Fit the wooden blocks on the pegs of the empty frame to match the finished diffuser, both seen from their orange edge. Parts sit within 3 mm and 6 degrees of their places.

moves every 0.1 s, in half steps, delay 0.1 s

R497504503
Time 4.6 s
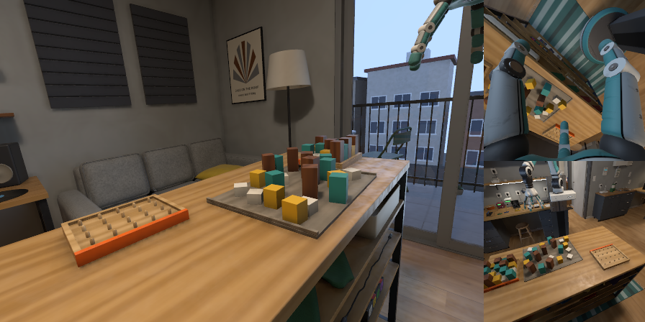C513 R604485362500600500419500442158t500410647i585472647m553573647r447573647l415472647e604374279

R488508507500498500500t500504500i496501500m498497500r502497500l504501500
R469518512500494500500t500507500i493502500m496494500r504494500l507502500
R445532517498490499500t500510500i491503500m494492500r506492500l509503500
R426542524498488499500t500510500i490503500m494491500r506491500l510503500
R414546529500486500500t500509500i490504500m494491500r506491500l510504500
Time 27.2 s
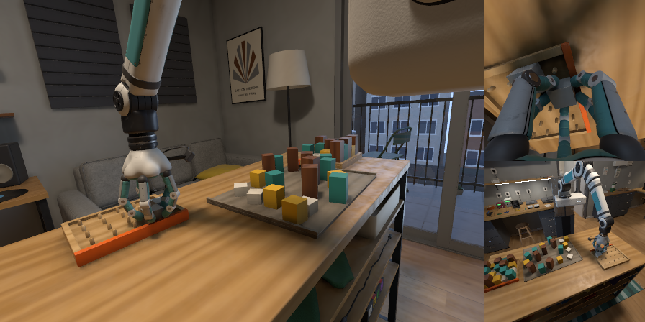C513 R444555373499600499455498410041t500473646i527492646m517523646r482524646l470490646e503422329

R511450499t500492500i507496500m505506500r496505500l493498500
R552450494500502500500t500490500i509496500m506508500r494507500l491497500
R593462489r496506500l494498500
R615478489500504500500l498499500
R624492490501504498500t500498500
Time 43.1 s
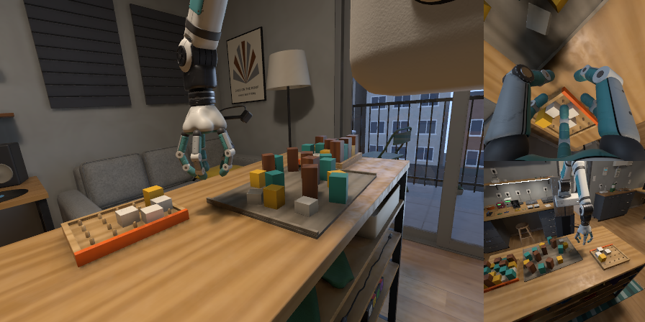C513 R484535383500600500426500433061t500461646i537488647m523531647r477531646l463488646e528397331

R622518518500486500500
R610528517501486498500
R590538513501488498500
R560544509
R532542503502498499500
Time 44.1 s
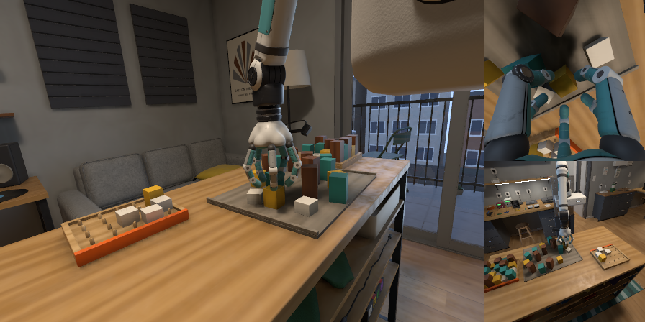C513 R516547388500600500435500424061t500461646i537488647m523531647r477531646l463488646e538399339

hold
hold
R502518501t500502500i497501500m498497500r502498500l503501500
R502534501t500506500i493502500m495494500r504495500l506502500
R502532499t500509500i490503500m494492500r506493500l509503500
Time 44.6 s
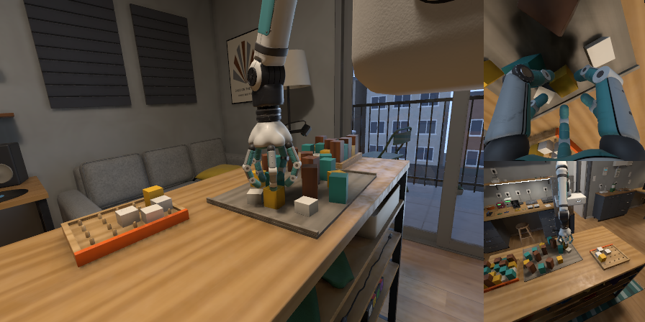C513 R515549388500600500435500424059t500462646i536488647m522530647r478530646l464488646e538401341

R501520498t500511500i489503500m493491500r507491500l511504500
R501510498t500509500i495502500m497495500r502496500l505502500
Rt500504500i495502500m497496500r502496500l505502500
Rt500502499i496501498m498496498r502497499l503501499
Rt500506497i490503496m494491495r506492496l509502496
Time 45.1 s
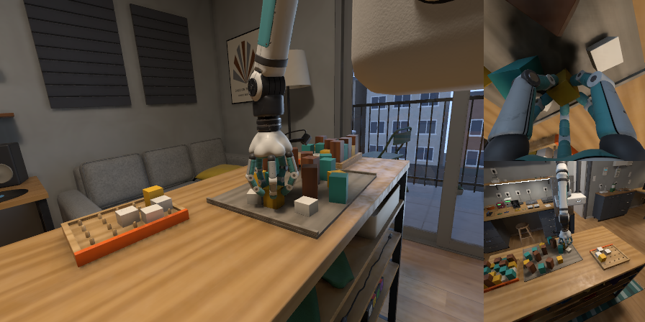C513 R515552388500600500435500424042t500471647i527492647m516523647r483524647l473492647e537403342

R502498499t500510495i485504493m491486492r509487493l514504493
R502474501t500511495i485505493
R502444501i486504493r506489494
R502412499m494487494
R501390496r505489495
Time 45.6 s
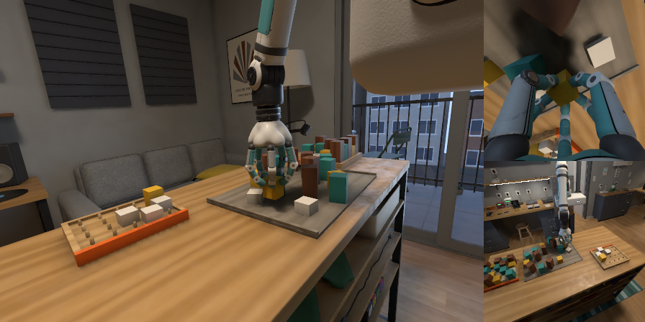C513 R515541388500600500435500424038t500471646i525492646m514522646r486522645l475492646e540395336

R495380496500502500500m495487494r504489495
R483388493
R442428483498502499500
R399474473498502499500
R376498469498504499500
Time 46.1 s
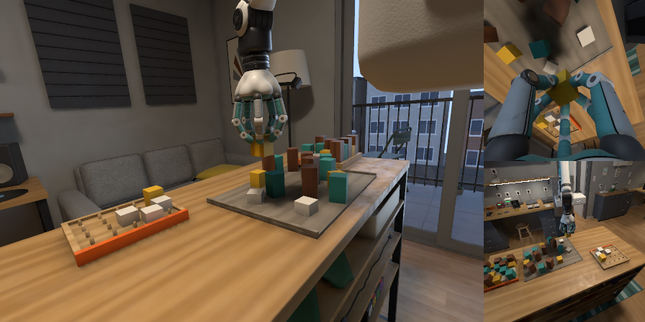C513 R503518385500600500434500425038t500471646i525492646m514522646r486522645l475492646e540385323

R377502465499504502500
R379502463499504502500m496486494r503488495
R381502464
R380502468499504502500
R380500468
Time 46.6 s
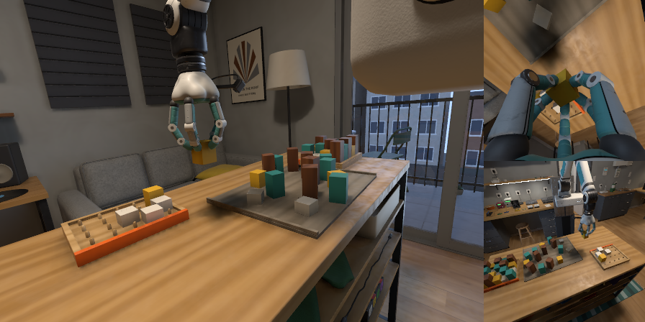C513 R469518375501600500431500428038t500471646i525492646m514521646r486521645l475492646e524391320

R381500466499504502500
R381502466499504502500i486503493m497486494r502488495
R388514468499504502500
R402528472
R444558484
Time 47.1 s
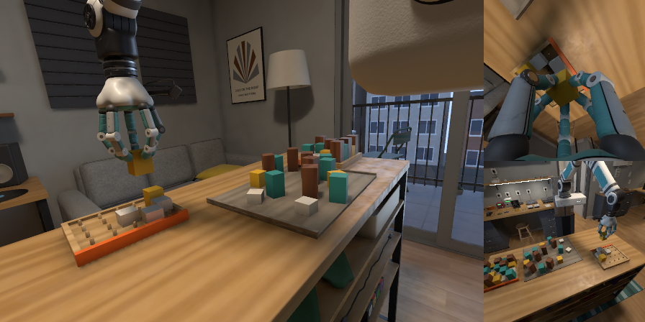C513 R437521367501600499429500430038t500470646i525491646m515521646r486521645l475491646e508404319

R485582496
R504578501t500512495m498487495
R506556502
R504530499
Rr501489496
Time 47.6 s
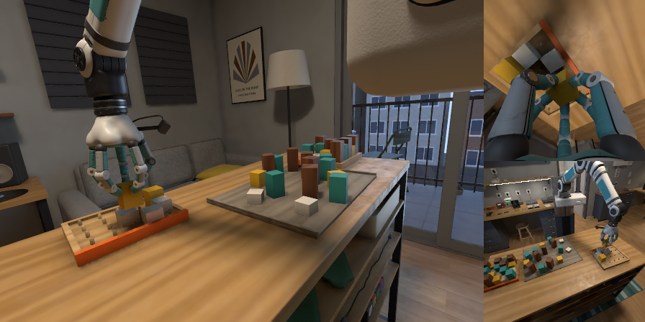C513 R434537366500600499429499430038t500470646i525491646m515521646r486521645l475491646e502414321

hold
hold
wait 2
R504500501m499487495r500489496
hold
hold
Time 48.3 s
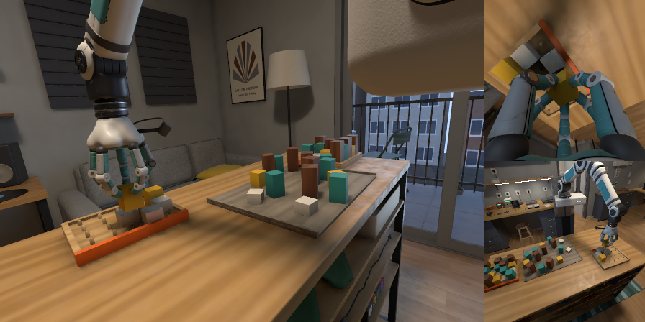C513 R435537366500600499429499430038t500470646i525491646m515521646r485521645l475491646e502414321

R504500499
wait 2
R501512496
R500522494502500499500
R501520496
R502512499
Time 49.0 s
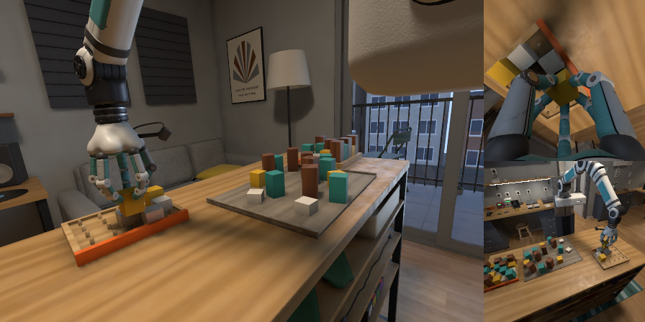C513 R434541365501600500429501430038t500470646i525491646m515521646r485521645l475491646e501416321

R504514499t500513494m500487495r499489496l514504493
R502520499
R502520499
R502518499
R502518501
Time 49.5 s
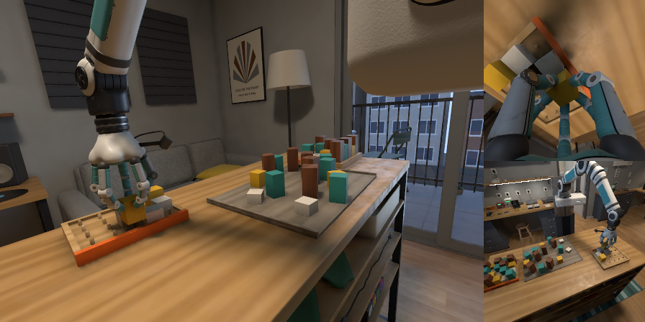C513 R434545365501600500429501430038t500471646i526491646m515521646r485521645l475491646e500419322

R504520501
R504518501
R502516501
R502510499
hold
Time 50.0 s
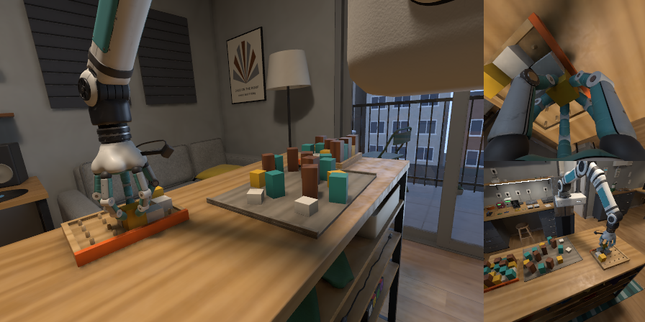C513 R434550366501600500429501430038t500471646i525491646m515521646r485521645l475491646e499421323

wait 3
Rt500510495i489503495m498492497r501493497l511503495
R502500501t500503498i496501498m500497499r500497499l504501498
Rt500499500i501500500m501500500r499500500l499500500
R502498499m501500500r499500500
R504496499t500499500m501500500r499501500
R504492499i501500500m501501500l499500500
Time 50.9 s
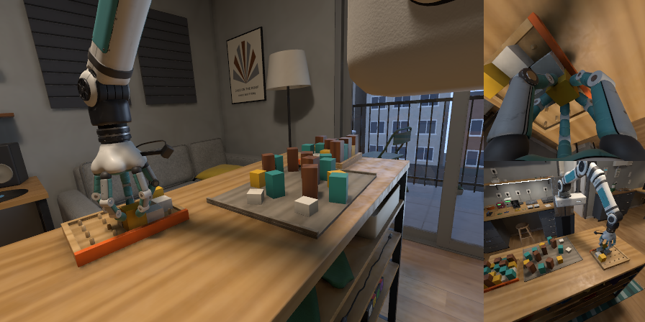C513 R434549366501600500429501430042t500468646i527491646m516523646r485523646l473491646e499421323

R506472500t500497500i503499500m502502500r498502500l497499500
R518450503t500493500i508497500m506507500r494506500l492497500
R559454506500506500500t500492500i509497500m507508500r493508501l491497500
R603474511500510500500t500495500
R627490516500512500500m503504500
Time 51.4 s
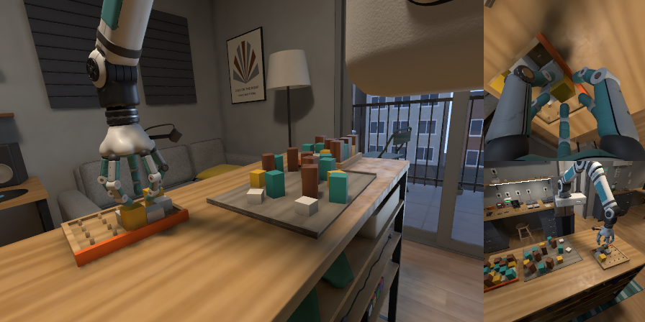C513 R446540367500600501426501433059t500461646i535488646m522530646r479530646l465488646e507409322

R631498515500514500500
R632502513500514500500
R632502513500514500500
R631502515499514498500
R631502515499512498500
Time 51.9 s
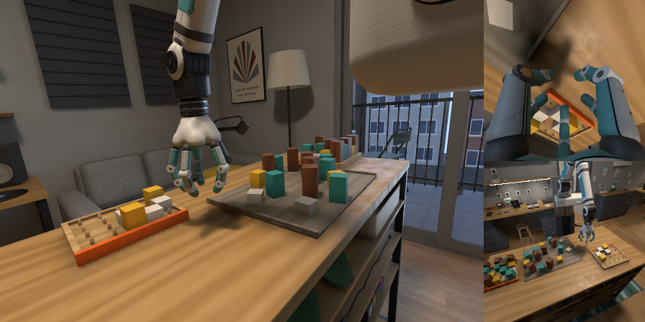C513 R482540371500600500418500443062t500461646i537488647m523531646r478531647l463488646e523397326

R629504514500512500500
R630506512500514500500
R629512514500514500500
R627518516500512500500
R615528512501512498500
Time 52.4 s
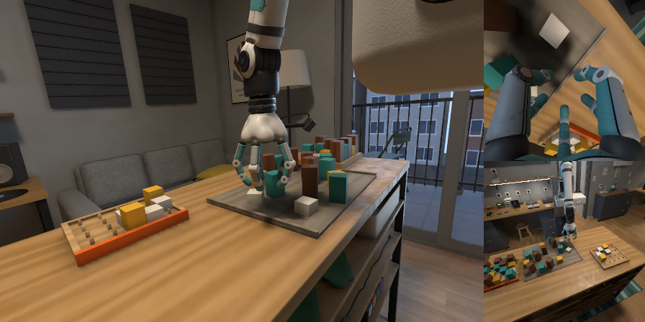C513 R517542375499600500412499453062t500461646i537488647m523531646r478531647l463488646e540392332

R597534509501510498500
R565540506501506498500
R537540502
R516526501501502498500
R504510499
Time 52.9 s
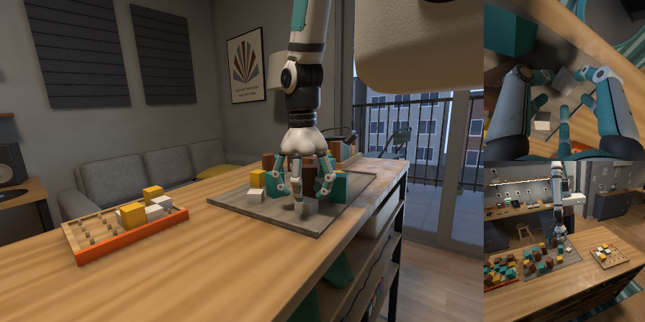C513 R533551377500600500409500458062t500461646i537488647m523531646r478531647l463488646e546396339

R501502498
hold
hold
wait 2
R499502498
hold
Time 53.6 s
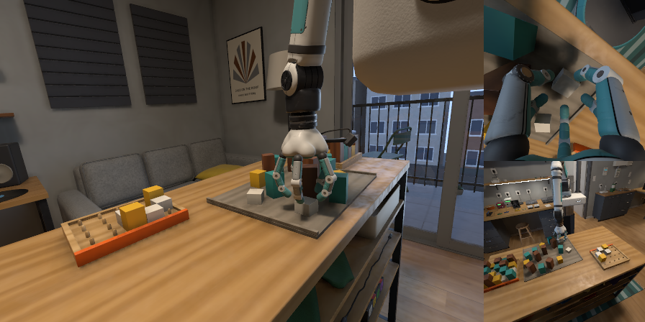C513 R533551377500600500409500459062t500461646i537488647m523531646r478531647l463488646e546396339

hold
hold
R502520501t500503500i497501500m498498500r502497500l503501500
R504536501500502500500t500507500i494502500m496495500r504494500l506502500
R502534501t500510500i491503500m494492500r506492500l509503500
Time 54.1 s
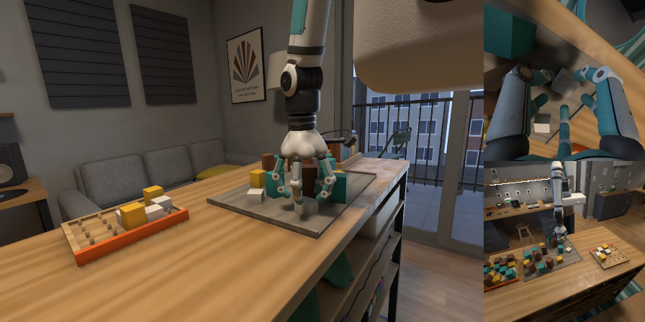C513 R533554376500600500409500459060t500462646i536488646m522531646r478530647l464488646e545399342

R502522499t500511500i489504500m493491500r506491500l511504500
Rt500502499i497501499m498497499r502497499l503501499
Rt500505498i492503497m495493497r505493497l508503497
R500502500t500508496i487504494m493490494r508489494l512504494
Rt500510496i485505493m492489494r509488493l514504494
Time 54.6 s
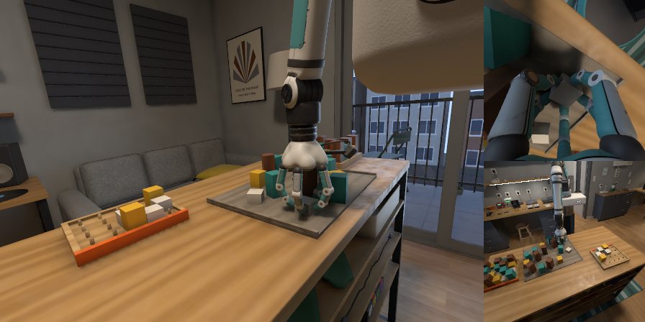C513 R533558377500600500409500459040t500472645i528491646m516523645r483522646l473492646e544401343

R500498500l512503495
R494474498r509491495
R482450497r509492495l511501495
R451438496
R420438498l511501496
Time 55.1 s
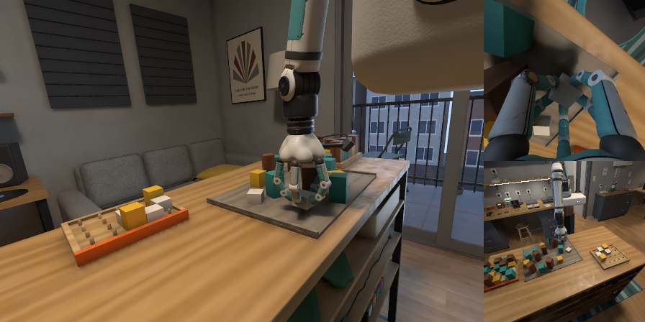C513 R530551377500600500409500459037t500473645i528491646m515522645r484520645l475493645e543395337

R397448497
R387464497
R380476497500498500500i485505493m494490495r510493495l511500495
R378484496
R378490498
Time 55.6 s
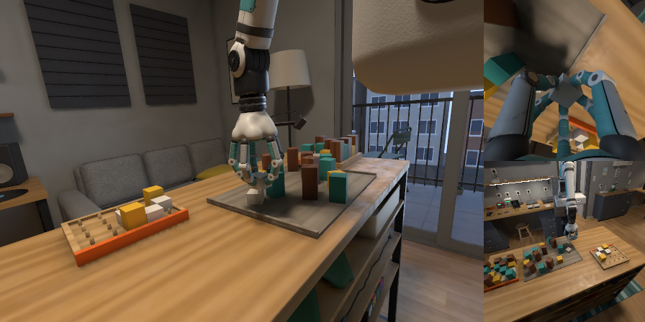C513 R499539376501600500409501459037t500473645i528491646m516522645r484520645l475493645e530394329

R380494499498498501500
R380496497
R378498496i486505494r510494495l511499496
R378500496500498500500
R380502499
